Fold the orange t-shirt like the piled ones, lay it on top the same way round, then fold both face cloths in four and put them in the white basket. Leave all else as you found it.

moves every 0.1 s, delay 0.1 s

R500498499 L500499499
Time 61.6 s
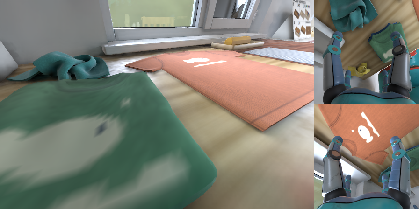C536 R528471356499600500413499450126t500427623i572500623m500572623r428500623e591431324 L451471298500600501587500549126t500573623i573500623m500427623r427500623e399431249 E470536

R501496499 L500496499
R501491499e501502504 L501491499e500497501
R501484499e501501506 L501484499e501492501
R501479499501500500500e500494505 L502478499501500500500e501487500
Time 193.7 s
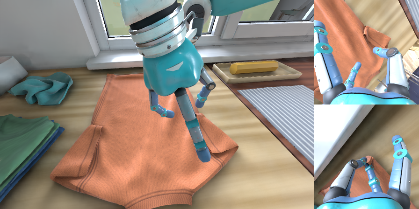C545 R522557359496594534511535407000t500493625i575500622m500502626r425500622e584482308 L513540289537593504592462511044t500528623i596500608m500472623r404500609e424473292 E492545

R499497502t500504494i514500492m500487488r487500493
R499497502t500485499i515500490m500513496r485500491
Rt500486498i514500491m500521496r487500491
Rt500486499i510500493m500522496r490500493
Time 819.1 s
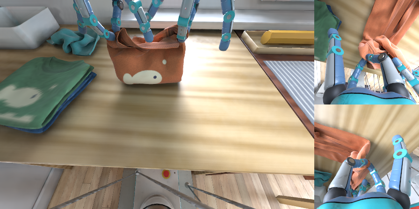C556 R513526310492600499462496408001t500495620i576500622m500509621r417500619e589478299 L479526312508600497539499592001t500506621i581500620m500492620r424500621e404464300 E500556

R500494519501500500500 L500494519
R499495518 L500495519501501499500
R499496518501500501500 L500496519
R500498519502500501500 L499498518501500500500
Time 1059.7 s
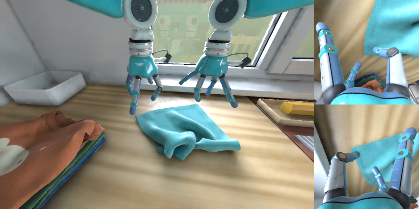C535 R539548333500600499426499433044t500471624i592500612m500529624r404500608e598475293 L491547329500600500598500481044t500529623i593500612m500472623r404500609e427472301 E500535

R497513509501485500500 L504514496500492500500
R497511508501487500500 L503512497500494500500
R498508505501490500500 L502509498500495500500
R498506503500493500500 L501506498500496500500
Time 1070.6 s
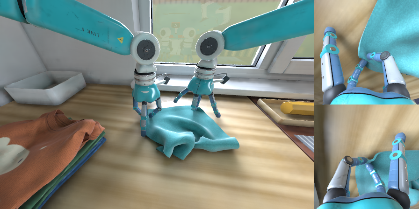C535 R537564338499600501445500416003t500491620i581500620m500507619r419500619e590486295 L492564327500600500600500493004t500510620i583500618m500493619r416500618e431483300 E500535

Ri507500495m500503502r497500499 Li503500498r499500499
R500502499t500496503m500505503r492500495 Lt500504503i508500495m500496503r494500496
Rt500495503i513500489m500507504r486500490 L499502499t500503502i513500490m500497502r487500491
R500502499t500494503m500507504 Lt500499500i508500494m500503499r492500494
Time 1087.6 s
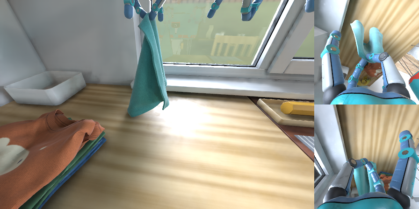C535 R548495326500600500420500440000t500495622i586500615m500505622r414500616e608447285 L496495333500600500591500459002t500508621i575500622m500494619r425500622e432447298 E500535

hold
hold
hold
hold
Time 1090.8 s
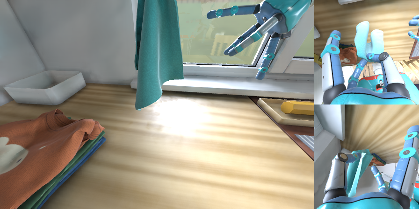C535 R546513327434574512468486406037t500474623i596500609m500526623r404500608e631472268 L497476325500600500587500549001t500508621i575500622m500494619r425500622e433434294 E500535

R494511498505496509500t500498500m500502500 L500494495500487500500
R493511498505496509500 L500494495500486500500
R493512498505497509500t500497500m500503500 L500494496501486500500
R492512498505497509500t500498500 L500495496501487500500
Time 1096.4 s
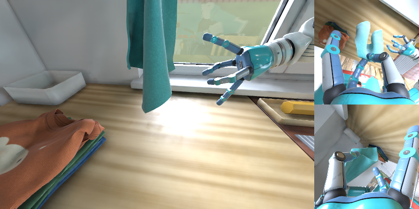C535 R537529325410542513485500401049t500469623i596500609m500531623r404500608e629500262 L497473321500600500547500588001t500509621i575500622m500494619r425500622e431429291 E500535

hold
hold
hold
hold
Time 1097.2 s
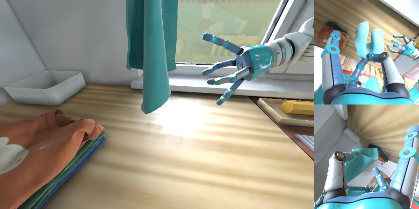C535 R537529325410542513485500401049t500469623i596500609m500531623r404500608e629500262 L497473321500600500547500588001t500509621i575500622m500494619r425500622e431429291 E500535

hold
hold
hold
hold
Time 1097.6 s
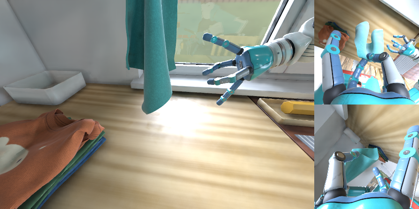C535 R537529325410542513485500401049t500469623i596500609m500531623r404500608e629500262 L497473321500600500547500588001t500509621i575500622m500494619r425500622e431429291 E500535

hold
hold
hold
hold
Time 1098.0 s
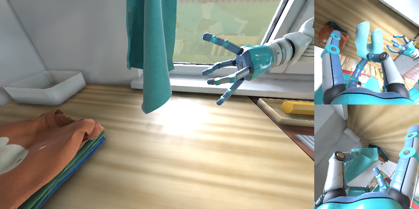C535 R537529325410542513485500401049t500469623i596500609m500531623r404500608e629500262 L497473321500600500547500588001t500509621i575500622m500494619r425500622e431429291 E500535

hold
hold
hold
hold
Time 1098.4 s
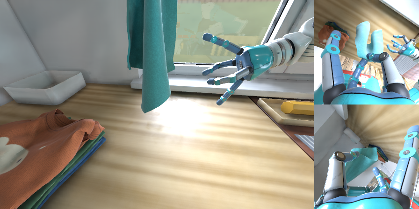C535 R537529325410542513485500401049t500469623i596500609m500531623r404500608e629500262 L497473321500600500547500588001t500509621i575500622m500494619r425500622e431429291 E500535

hold
hold
hold
R498496501500499500500
R496493503500498500500m500499500
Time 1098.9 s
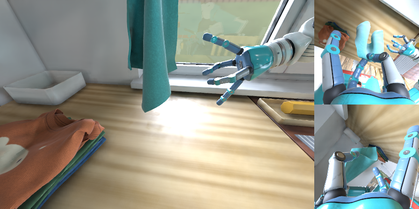C535 R537529325410542513485500401049t500469623i596500609m500531623r404500608e629500262 L497473321500600500547500588001t500509621i575500622m500494619r425500622e431429291 E500535

R494490505500496500500e494495510
R493488506501496500500
R491487507501495500500t500504499i499500501m500494499r501500501
R490487508500494500500t500499500i501500500m500500501r500500501
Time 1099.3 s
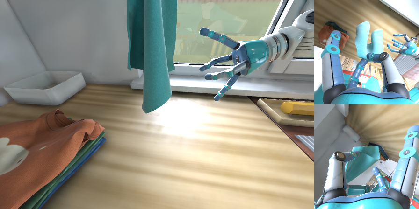C535 R534526328410542509490500400048t500469623i596500609m500531623r404500608e627499265 L497473321500600500547500588001t500509621i575500622m500494619r425500622e431429291 E500535

R488488507500494500500t500503500i499500501m500495499r501500501
R488489506500494500500t500499500i500500499m500501500r501500500
R488491505500494500500t500500501m500501500r500500499
R489492505500494500500t500500501i503500498r497500497
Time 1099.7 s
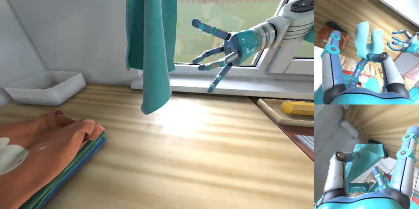C535 R530521331409542501499500400043t500471623i594500610m500527623r406500610e621498272 L497473321500600500547500588001t500509621i575500622m500494619r425500622e431429291 E500535

R488494504500494500500i502500498r497500497
R488495503501495500500t500501500i502500498m500499500
R487497502501495500500i501500499m500499500r497500497
R487498502500496499500i501500499
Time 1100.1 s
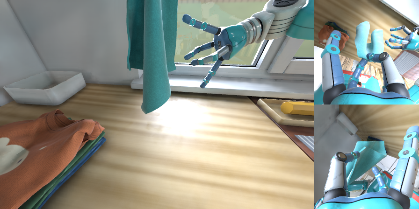C535 R524519333409542493508500400045t500471624i595500609m500529623r407500611e615498278 L497473321500600500547500588001t500509621i575500622m500494619r425500622e431429291 E500535

R487499501500497500500e489497509
R487501499500499500500
R487503498m500501500
R487505497
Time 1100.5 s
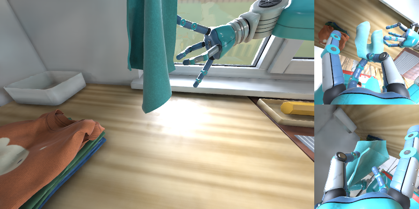C535 R519519333410542489512500401044t500471623i596500609m500528623r407500611e610498281 L497473321500600500547500588001t500509621i575500622m500494619r425500622e431429291 E500535

R488505497
R489505497
R491505497
R494504497
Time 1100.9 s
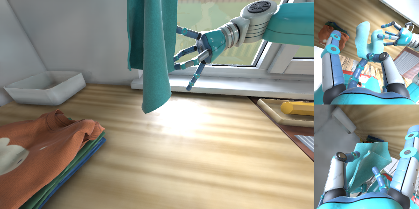C535 R513522333410542489512500401044t500471623i596500608m500529623r407500611e607500282 L497473321500600500547500588001t500509621i575500622m500494619r425500622e431429291 E500535

hold
R499499498
hold
hold
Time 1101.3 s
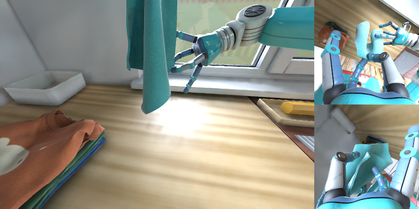C535 R512523332410542489512500401044t500471623i596500608m500529623r407500611e607501282 L497473321500600500547500588001t500509621i575500622m500494619r425500622e431429291 E500535

hold
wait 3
Rt500502500m500498500
Rt500509497i498500502m500489497r498500498
Rt500502500i501500500m500498500r497500497
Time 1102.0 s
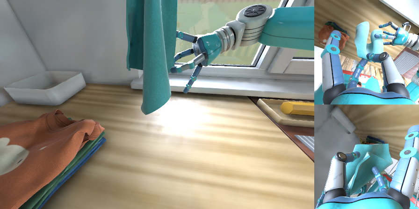C535 R512523332410542489512500401042t500472623i596500608m500528623r407500611e607501282 L497473321500600500547500588001t500509621i575500622m500494619r425500622e431429291 E500535

Rt500508497i498500502m500489496r498500498
Rt500500501i500500499m500501501r496500496
Rt500503499i499500500m500495499r496500497
Rt500498502i502500498m500503503r496500496
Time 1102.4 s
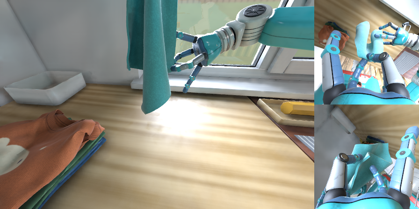C535 R512523332410542489512500401029t500478622i594500611m500521621r408500612e607501282 L497473321500600500547500588001t500509621i575500622m500494619r425500622e431429291 E500535

Rt500504499i502500498m500494499r497500497
Rt500500501i504500497m500501501r498500498
Rt500503499i503500497m500495498r499500499
Rt500509496i500500499m500487494r503500503
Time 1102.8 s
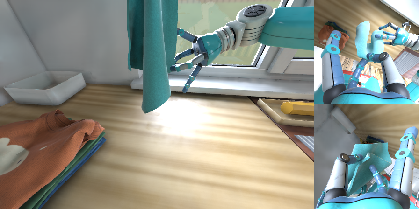C535 R512523332410542489512500401026t500479622i594500611m500519622r404500609e607501282 L497473321500600500547500588001t500509621i575500622m500494619r425500622e431429291 E500535

Rt500501500i502500499m500499500r499500500
Rt500504499i499500501m500495498r502500502
Rt500495502i502500498m500506503r499500499
Rt500504499i499500501m500494498r500500499
Rt500498502i502500499m500504503r498500498
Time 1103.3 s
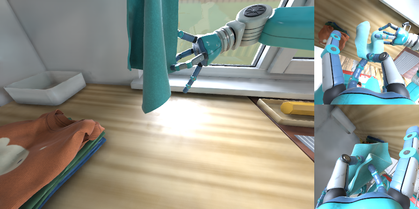C535 R512523332410542489512500401016t500484621i595500610m500514620r406500610e607501282 L497473321500600500547500588001t500509621i575500622m500494619r425500622e431429291 E500535

Rt500503499i501500500m500497499r499500499
Rt500498502i501500499m500505503r497500497
Rt500502499i499500501m500497499r498500498
Rt500499501i500500499m500502502r497500497
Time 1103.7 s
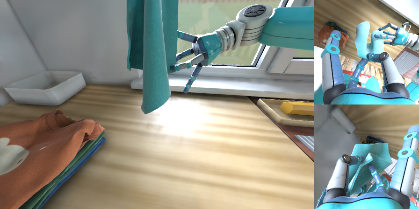C535 R512523332410542489512500401016t500484622i596500609m500514621r407500611e607501282 L497473321500600500547500588001t500509621i575500622m500494619r425500622e431429291 E500535

Rt500503499i501500499m500495498r497500497
Rt500510495i499500501m500486492r499500499
Rt500500501i502500498m500499500r496500497
Rt500504498i501500499m500493497r498500498
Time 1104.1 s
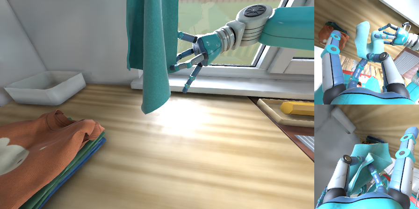C535 R512523332410542489512500401008t500488621i593500611m500509620r408500612e607501282 L497473321500600500547500588001t500509621i575500622m500494619r425500622e431429291 E500535

Rt500497503i503500497m500507504r496500496
Rt500504498i502500498m500496498r498500498
Rt500510495i499500500m500487492r500500499
Rt500515490i497500503m500479485r503500502
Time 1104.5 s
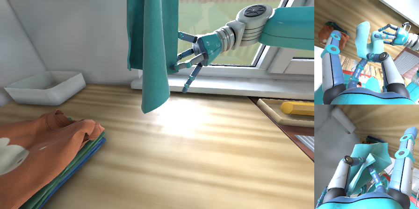C535 R512523332410542489512500401006t500489621i593500611m500509620r408500612e607501282 L497473321500600500547500588001t500509621i575500622m500494619r425500622e431429291 E500535

Rt500513492i496500503m500482487r504500503
Rt500512493i496500503m500483488r503500502
Rr501500501
Ri496500503m500482488
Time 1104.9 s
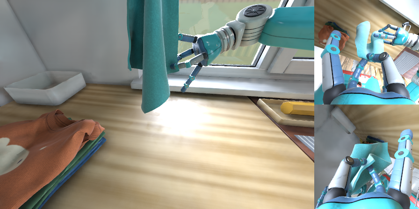C535 R512523332410542489512500401000t500493619i588500615m500505618r415500617e607501282 L497473321500600500547500588001t500509621i575500622m500494619r425500622e431429291 E500535

Rt500512492i498500502m500482487r499500499
Rm500481487
Rt500513492
Rr503500502
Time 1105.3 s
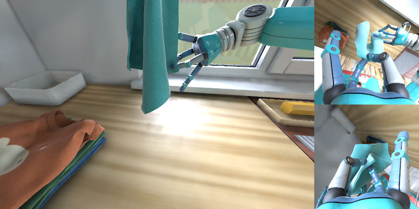C535 R512523332410542489512500401000t500492620i584500618m500505619r415500618e607501282 L497473321500600500547500588001t500509621i575500622m500494619r425500622e431429291 E500535

Rm500481486r504500503
Rt500514491i501500499r504500502
Rr501500500
Rr498500499
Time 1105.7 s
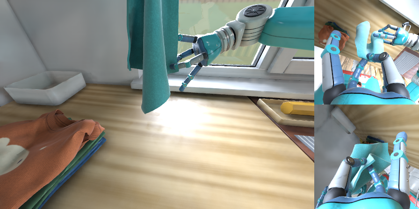C535 R512523332410542489512500401000t500492620i582500619m500505619r419500620e607501282 L497473321500600500547500588001t500509621i575500622m500494619r425500622e431429291 E500535

hold
hold
hold
hold
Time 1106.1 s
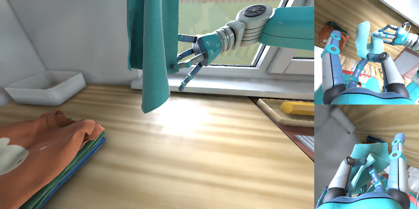C535 R512523332410542489512500401000t500492620i580500620m500505619r417500619e607501282 L497473321500600500547500588001t500509621i575500622m500494619r425500622e431429291 E500535

R503497499501501499500
R506496498502502497500 L500499500500499499500
R509495496504504495500 L500499501
R510494495504505494500 L499499502500499499500
R513492495505506493500 L499499502500499498500
